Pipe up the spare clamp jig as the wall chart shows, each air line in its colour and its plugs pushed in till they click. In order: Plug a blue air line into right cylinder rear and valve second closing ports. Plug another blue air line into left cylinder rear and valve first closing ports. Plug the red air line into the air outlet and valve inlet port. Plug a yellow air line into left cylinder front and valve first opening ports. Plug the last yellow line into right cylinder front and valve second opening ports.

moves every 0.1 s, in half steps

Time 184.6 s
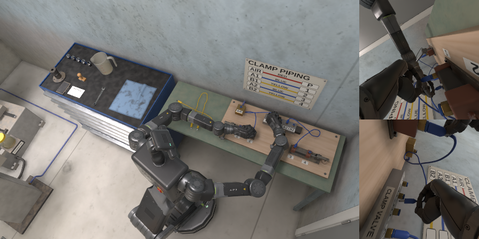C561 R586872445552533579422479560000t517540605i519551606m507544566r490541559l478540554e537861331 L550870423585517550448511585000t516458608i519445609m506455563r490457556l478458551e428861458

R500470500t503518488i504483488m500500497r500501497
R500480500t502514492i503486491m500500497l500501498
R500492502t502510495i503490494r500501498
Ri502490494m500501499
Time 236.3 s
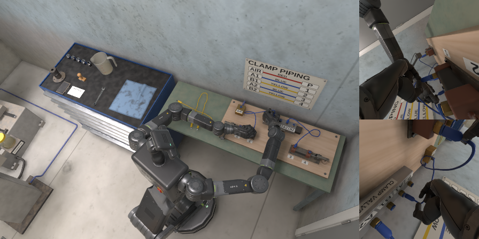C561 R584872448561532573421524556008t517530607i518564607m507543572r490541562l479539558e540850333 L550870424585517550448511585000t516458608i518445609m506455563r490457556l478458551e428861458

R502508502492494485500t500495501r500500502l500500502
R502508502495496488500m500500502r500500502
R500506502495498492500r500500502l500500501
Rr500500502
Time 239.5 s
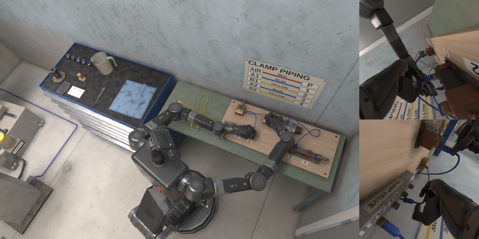C561 R584873444538530588407515535012t517528607i517566608m507543575r490541566l479539559e539855338 L550870424585517550448511585000t516458608i518445609m506455563r490457556l478458551e428861458

R502494504
R502490504
R500488504
R500488504
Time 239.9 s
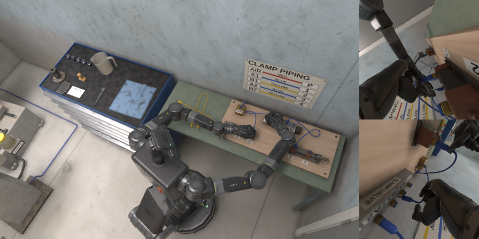C561 R585871445537531588407514534012t517528607i517566608m507543575r490541566l479539559e539853340 L550870424585517550448511585000t516458608i519445609m506455563r490457556l478458551e428861458

R500488504
R503486506
R503486506e502486504
R502488504
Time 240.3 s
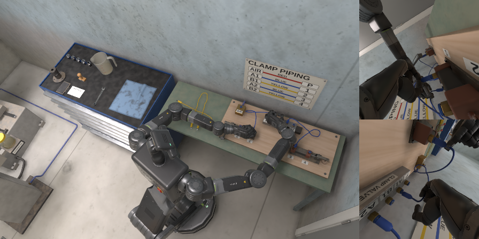C561 R585868446537531588407514534012t517528607i517566608m507543575r490541566l479539559e539852341 L550870424585517550448511585000t516458608i518445609m506455563r490457556l478458551e428861458

R502488504
R502490504
R500492504
hold
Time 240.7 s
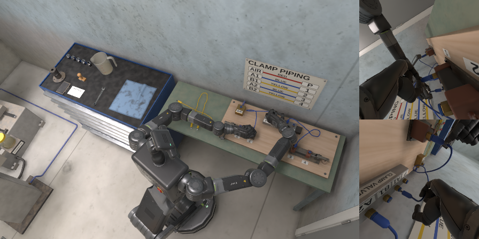C561 R585866446537531588407514534012t517528607i517566608m507543575r490541566l479539559e539850342 L550870424585517550448511585000t516458608i518445609m506455563r490457556l478458551e428861458

hold
hold
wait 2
R500496500
R502492500
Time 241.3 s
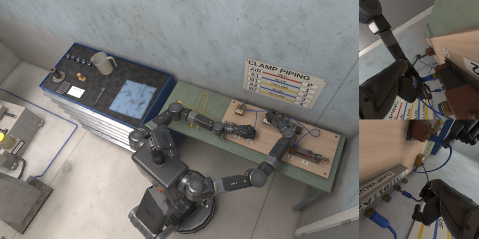C561 R585866446537531588407514534012t517528607i517566608m507543575r490541566l479539559e539850341 L550870424585517550448511585000t516458608i518445609m506455563r490457556l478458551e428861458

R502488500
R500488500
R500488500
R500490502
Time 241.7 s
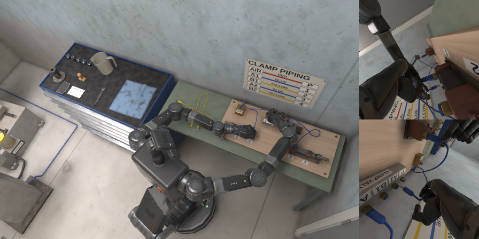C561 R586863446537531588407514534012t517528607i517566608m507543575r490541566l479539559e539849341 L550870424585517550448511585000t516458608i519445609m506455563r490457556l478458551e428861458

hold
hold
R500500500
hold
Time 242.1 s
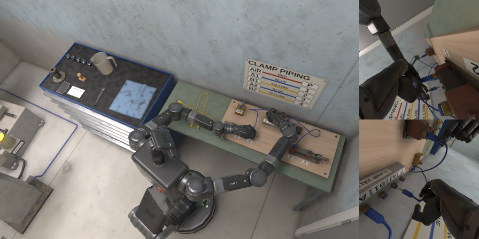C561 R586863446537531588407514534012t517528607i517566608m507543575r490541566l479539559e539849342 L550870424585517550448511585000t516458608i518445609m506455563r490457556l478458551e428861458

hold
hold
hold
hold
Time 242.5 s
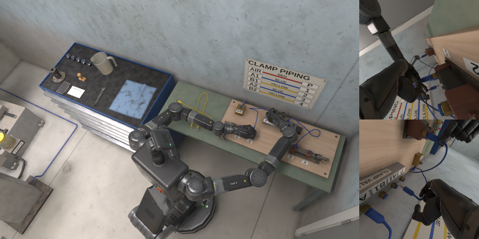C561 R586863446537531588407514534012t517528607i517566608m507543575r490541566l479539559e539849342 L550870424585517550448511585000t516458608i518445609m506455563r490457556l478458551e428861458

hold
hold
hold
hold
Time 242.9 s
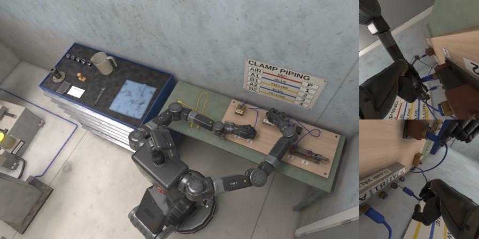C561 R586863446537531588407514534012t517528607i517566608m507543575r490541566l479539559e539849342 L550870424585517550448511585000t516458608i518445609m506455563r490457556l478458551e428861458

hold
hold
R500500502
R500500504
